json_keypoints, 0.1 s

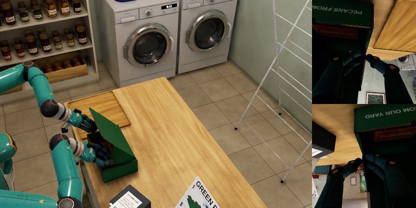R 518 -108 985, 73 -2 -69, 6 100 4, 8, tips 0 -13 146, 12 11 146, -12 12 146. L 518 108 981, 72 0 -69, -4 100 -4, 7, tips 0 12 145, 12 -12 147, -12 -12 146. Base. Camera 334 -995 2044, 31 69 -65, 91 -40 0
{"right": {"points": [430.4, -105.8, 1067.1, 516.9, -121.4, 984.2, 518.5, -94.0, 985.2], "thumb": [0.0, -12.9, 145.7], "index": [11.5, 11.1, 146.0], "middle": [-11.5, 12.3, 146.4]}, "left": {"points": [431.0, 108.0, 1063.8, 517.1, 121.5, 980.2, 518.2, 94.4, 981.4], "thumb": [0.0, 12.3, 145.5], "index": [11.5, -11.8, 146.9], "middle": [-11.5, -11.9, 146.1]}, "base": [0.0, 0.0, 0.000]}

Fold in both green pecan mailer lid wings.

{"right": {"points": [419.1, -105.6, 1094.4, 501.1, -125.7, 1007.2, 503.1, -88.8, 1008.3], "thumb": [0.0, -17.8, 145.6], "index": [11.5, 16.5, 146.0], "middle": [-11.5, 17.0, 146.3]}, "left": {"points": [419.7, 106.9, 1091.9, 501.4, 126.5, 1004.0, 503.0, 87.6, 1005.5], "thumb": [0.0, 19.2, 145.4], "index": [11.5, -17.3, 146.9], "middle": [-11.5, -16.0, 146.0]}, "base": [-0.1, 0.0, 0.000]}
